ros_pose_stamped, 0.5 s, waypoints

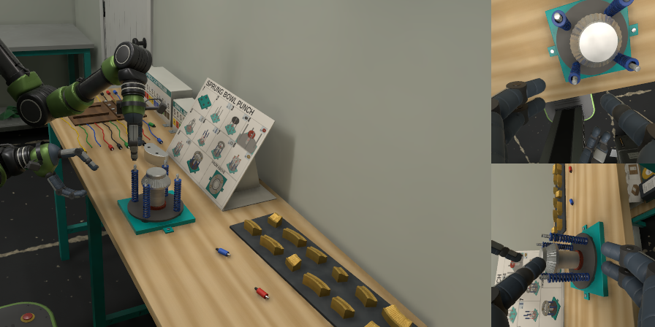R 311 -234 128, 74 -57 -35, -47 -7 -88, 60, tips 0 -39 145, 12 38 146, -12 38 146. L 446 -217 192, 3 5 -100, -33 -94 -6, 59, tips 0 39 145, 12 -38 146, -12 -38 146. Base. Camera 63 -1428 783, 47 77 -44, 87 -48 9
right_pose: {position: {x: 0.3105, y: -0.2342, z: 0.1280}, orientation: {x: -0.487, y: 0.662, z: -0.548, w: 0.158}}
right_gripper: {position: 0.0596}
right_thumb: {thumb_x: 0.0000, thumb_y: -0.0386, thumb_z: 0.1450}
right_index: {index_x: 0.0115, index_y: 0.0380, index_z: 0.1464}
right_middle: {middle_x: -0.0115, middle_y: 0.0382, middle_z: 0.1465}
left_pose: {position: {x: 0.4460, y: -0.2173, z: 0.1922}, orientation: {x: -0.986, y: 0.167, z: -0.012, w: 0.029}}
left_gripper: {position: 0.0593}
left_thumb: {thumb_x: 0.0000, thumb_y: 0.0388, thumb_z: 0.1453}
left_index: {index_x: 0.0115, index_y: -0.0376, index_z: 0.1464}
left_middle: {middle_x: -0.0115, middle_y: -0.0377, middle_z: 0.1464}
base: {forward: 0.0000, left: 0.0000, turn_left: 0.000}

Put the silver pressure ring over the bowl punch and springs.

right_pose: {position: {x: 0.3105, y: -0.2334, z: 0.1282}, orientation: {x: -0.486, y: 0.662, z: -0.548, w: 0.158}}
right_thumb: {thumb_x: 0.0000, thumb_y: -0.0389, thumb_z: 0.1450}
right_index: {index_x: 0.0115, index_y: 0.0382, index_z: 0.1464}
right_middle: {middle_x: -0.0115, middle_y: 0.0384, middle_z: 0.1464}
left_pose: {position: {x: 0.4460, y: -0.2163, z: 0.1924}, orientation: {x: -0.986, y: 0.167, z: -0.012, w: 0.029}}
left_gripper: {position: 0.0602}
left_thumb: {thumb_x: 0.0000, thumb_y: 0.0394, thumb_z: 0.1451}
left_index: {index_x: 0.0115, index_y: -0.0384, index_z: 0.1463}
left_middle: {middle_x: -0.0115, middle_y: -0.0385, middle_z: 0.1463}
base: {forward: 0.0000, left: -0.0190, turn_left: 0.000}
